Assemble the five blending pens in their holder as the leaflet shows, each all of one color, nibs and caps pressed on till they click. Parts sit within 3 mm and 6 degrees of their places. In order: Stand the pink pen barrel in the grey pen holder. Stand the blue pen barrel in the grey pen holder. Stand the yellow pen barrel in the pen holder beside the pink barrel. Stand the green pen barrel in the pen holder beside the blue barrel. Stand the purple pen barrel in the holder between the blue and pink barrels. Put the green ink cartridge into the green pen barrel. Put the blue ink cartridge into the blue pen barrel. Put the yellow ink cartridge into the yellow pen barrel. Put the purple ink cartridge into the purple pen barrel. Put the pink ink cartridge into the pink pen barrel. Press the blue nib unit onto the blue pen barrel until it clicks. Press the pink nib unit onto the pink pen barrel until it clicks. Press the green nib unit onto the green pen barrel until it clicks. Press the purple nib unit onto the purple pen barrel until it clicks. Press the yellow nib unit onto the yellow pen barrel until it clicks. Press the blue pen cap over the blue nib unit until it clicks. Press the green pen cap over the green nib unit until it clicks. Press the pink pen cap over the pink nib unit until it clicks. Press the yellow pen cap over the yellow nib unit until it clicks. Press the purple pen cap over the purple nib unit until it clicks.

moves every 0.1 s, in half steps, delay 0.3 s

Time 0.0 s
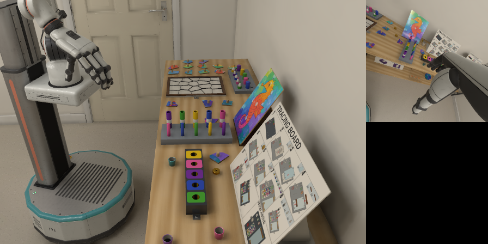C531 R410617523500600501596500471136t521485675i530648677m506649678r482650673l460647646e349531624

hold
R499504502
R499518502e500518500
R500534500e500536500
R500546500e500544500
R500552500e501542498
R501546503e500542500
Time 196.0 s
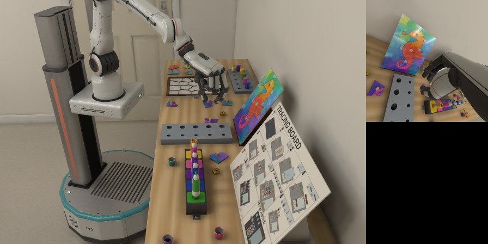C531 R523644537506599488590490458029t521542676i534591678m509592678r486557594l469556584e412553618

R529498612504514500500
R530500615504514500500
R530498615506514499500
R529500612504514500500
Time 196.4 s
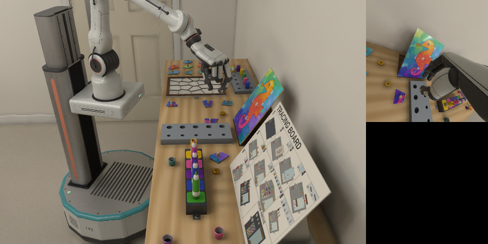C531 R529644561504599489586491449029t521542676i534591678m509592678r486557594l469556584e407552625

R530500615504516500500
R531502616504516500500
R530500615506514499500
R528502614504514500500
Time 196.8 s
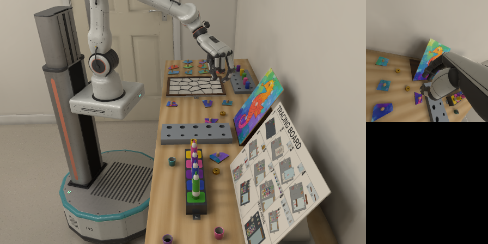C531 R536644586504599490579491440029t521542676i534591678m509592678r486557594l469556584e407552627

R528500614504514500500
R530500615504512500500
R529500612504512500500
R529502612504512500500
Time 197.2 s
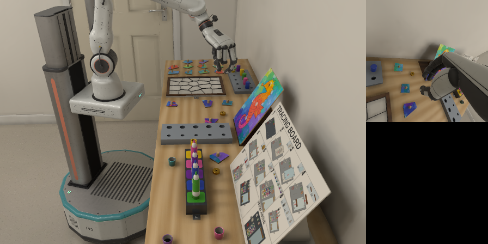C531 R542644611503600492572492431029t521542676i534591678m509592678r486557594l469556584e414553630

R529502612504512500500
R530500615504512500500
R528502614506510499500
R527504611506510499500
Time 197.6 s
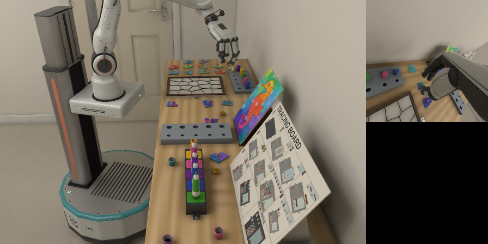C531 R549644636503600493564493424029t521542676i534591678m509592678r486557594l469556584e426556636

R527508609504510500500
R527514611503508499500
R527524609503506499500
R526536606503506499500
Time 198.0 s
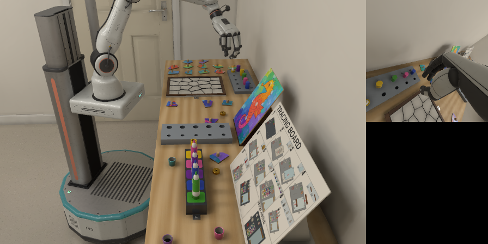C531 R556645661503600495557494418029t521542676i534591678m509592678r486557594l469556584e438563647

R525552596503504499500
R521568586503502499500
R517574560
R510570532
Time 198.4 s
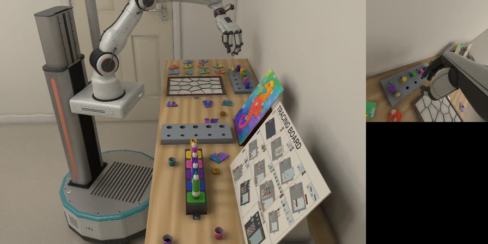C531 R562650685502600495551495414029t521542676i534591678m509592678r486557594l469556584e451576661

R503550514
R501530503
R499512497
R498508496
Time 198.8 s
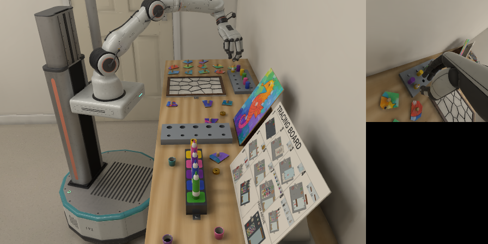C531 R566666699502600495550495414029t521542676i534591678m509592678r486557594l469556584e459589670

hold
hold
hold
hold
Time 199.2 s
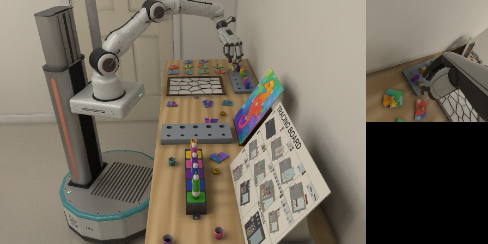C531 R566670700502600496551495414029t521542676i534591678m509592678r486557594l469556584e459590671

hold
R498498496
R497498493
hold
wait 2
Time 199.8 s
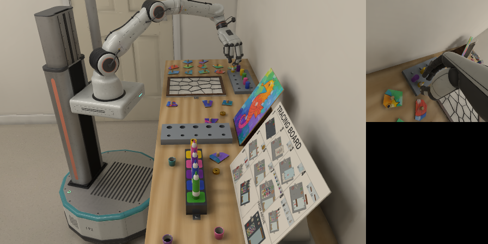C531 R566671700503600496551495414029t521542676i534591678m509592678r486557594l469556584e459590671

hold
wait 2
R499512497
R499526494
R499534494
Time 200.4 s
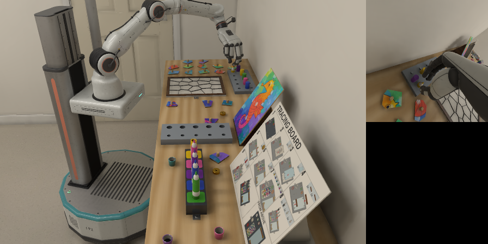C531 R566671699503600496551495414029t521542676i534591678m509592678r486557594l469556584e459590670

R498530496
R498522499
R498512499
hold
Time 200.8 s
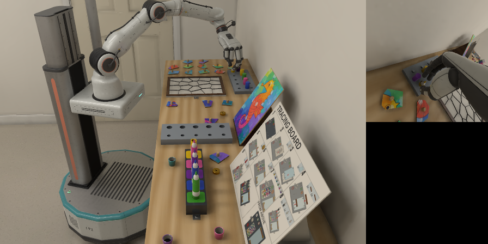C531 R567676699502600496551495414029t521542676i534591678m509592678r486557594l469556584e460591671

R497500498
hold
hold
hold
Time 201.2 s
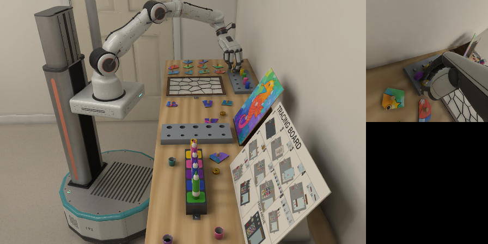C531 R567679699503600496551495414029t521542676i534591678m509592678r486557594l469556584e460592671

Rt500504500i500496500m500495500
R496498500
Rt500504500i500495500m500495500
Rt500504500i500495500m500495500
Ri500495500m500495500
Rt500504500i500495500m500495500
